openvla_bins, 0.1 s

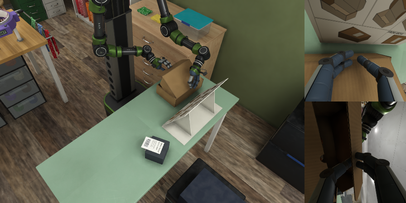R 122 -243 1579, 73 37 -58, -11 -77 -62, 0, tips 0 -8 145, 12 7 146, -12 7 146. L 277 -104 1521, -10 90 43, -69 24 -68, 8, tips 0 13 145, 12 -12 147, -12 -13 146. Base. Camera 1204, 2 -64 -77

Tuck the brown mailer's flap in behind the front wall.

129 129 129 127 128 129 1 128 128 128 128 128 128 128 128 128 128 129 128 128 128 128 40 128 128 128 128 128 128 128 128 128 128 128 128
